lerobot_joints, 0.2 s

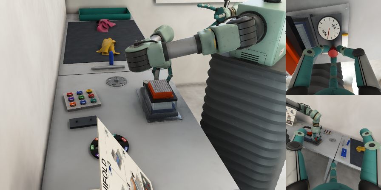R joints 8 38 21 128 -93 84 -131, 397 -210 290, 38 92 -7, 87 -38 -30, 142, tips 0 -82 147, 71 41 147, -71 41 147. L joints 70 45 -82 125 112 -114 -80, 392 194 57, 0 2 -100, 96 -28 0, 22, tips 0 18 146, 17 -10 146, -17 -9 146. Torso joints 419. Base. Camera -301 1186 683, 54 -68 -50, -77 -64 2
{"right_j1.pos": 8.2, "right_j2.pos": 37.7, "right_j3.pos": 21.4, "right_j4.pos": 128.0, "right_j5.pos": -93.5, "right_j6.pos": 84.2, "right_j7.pos": -130.6, "right_grip.pos": 100, "right_thumb_x.pos": 0.0, "right_thumb_y.pos": -81.8, "right_thumb_z.pos": 146.7, "right_index_x.pos": 70.7, "right_index_y.pos": 40.8, "right_index_z.pos": 146.7, "right_middle_x.pos": -70.7, "right_middle_y.pos": 40.8, "right_middle_z.pos": 146.7, "left_j1.pos": 69.9, "left_j2.pos": 45.4, "left_j3.pos": -82.5, "left_j4.pos": 125.0, "left_j5.pos": 111.6, "left_j6.pos": -114.4, "left_j7.pos": -79.9, "left_grip.pos": 15, "left_thumb_x.pos": 0.0, "left_thumb_y.pos": 17.9, "left_thumb_z.pos": 145.9, "left_index_x.pos": 16.6, "left_index_y.pos": -9.7, "left_index_z.pos": 146.0, "left_middle_x.pos": -17.4, "left_middle_y.pos": -9.1, "left_middle_z.pos": 146.0, "t1.pos": 419.2, "forward.pos": 0.0, "left.pos": 0.0, "turn_left.pos": 0.0}

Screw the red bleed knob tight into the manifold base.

{"right_j1.pos": 8.2, "right_j2.pos": 37.7, "right_j3.pos": 21.4, "right_j4.pos": 128.0, "right_j5.pos": -93.5, "right_j6.pos": 84.2, "right_j7.pos": -130.6, "right_grip.pos": 100, "right_thumb_x.pos": 0.0, "right_thumb_y.pos": -81.8, "right_thumb_z.pos": 146.7, "right_index_x.pos": 70.7, "right_index_y.pos": 40.8, "right_index_z.pos": 146.8, "right_middle_x.pos": -70.7, "right_middle_y.pos": 40.8, "right_middle_z.pos": 146.8, "left_j1.pos": 69.2, "left_j2.pos": 45.4, "left_j3.pos": -82.4, "left_j4.pos": 124.7, "left_j5.pos": 110.8, "left_j6.pos": -114.1, "left_j7.pos": -80.3, "left_grip.pos": 5, "left_thumb_x.pos": 0.0, "left_thumb_y.pos": 4.1, "left_thumb_z.pos": 139.1, "left_index_x.pos": -1.8, "left_index_y.pos": 0.6, "left_index_z.pos": 135.2, "left_middle_x.pos": 0.0, "left_middle_y.pos": 1.3, "left_middle_z.pos": 136.0, "t1.pos": 419.2, "forward.pos": 0.0, "left.pos": 0.1, "turn_left.pos": 0.0}
